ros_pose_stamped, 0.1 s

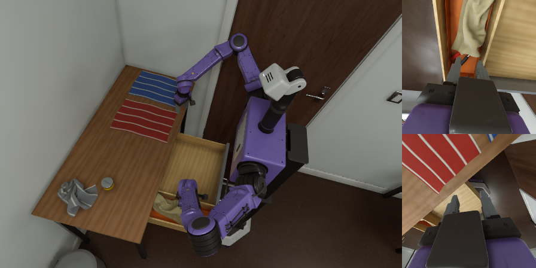R 458 -254 282, 0 0 -100, -50 -87 0, 51. L 303 254 165, 0 0 -100, -7 -100 0, 37. Base. Camera 302 655 1365, 0 -58 -82, -97 -20 14
right_pose: {position: {x: 0.4576, y: -0.2542, z: 0.2816}, orientation: {x: 0.966, y: -0.259, z: -0.002, w: 0.000}}
right_gripper: {position: 0.0506}
left_pose: {position: {x: 0.3034, y: 0.2543, z: 0.1653}, orientation: {x: 0.999, y: -0.035, z: -0.002, w: 0.001}}
left_gripper: {position: 0.0368}
base: {forward: 0.0000, left: 0.0000, turn_left: 0.000}

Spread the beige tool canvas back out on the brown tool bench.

right_pose: {position: {x: 0.4574, y: -0.2541, z: 0.2818}, orientation: {x: 0.966, y: -0.259, z: -0.002, w: 0.000}}
left_pose: {position: {x: 0.2826, y: 0.2651, z: 0.1352}, orientation: {x: 1.000, y: -0.009, z: -0.002, w: 0.001}}
left_gripper: {position: 0.0768}
base: {forward: -0.0001, left: 0.0000, turn_left: 0.000}
